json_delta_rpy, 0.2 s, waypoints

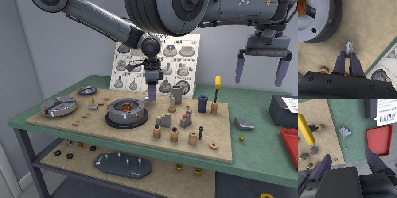R 300 -400 186, 0 0 -100, 0 -100 0, 94. L 387 -47 44, 0 0 -100, 95 32 0, 17. Base. Camera -302 -285 382, 85 31 -43, 33 -94 -2

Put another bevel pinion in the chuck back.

{"right": {"position": {"x": 0.0, "y": 0.1, "z": 0.0}}, "left": {"position": {"x": -4.0, "y": 13.0, "z": 7.0}, "rotation": {"roll": 0.0, "pitch": 0.0, "yaw": 16.5}, "grip": 0.00}, "base": {"forward": 0.0, "left": 0.1, "turn_left": 0.0}}
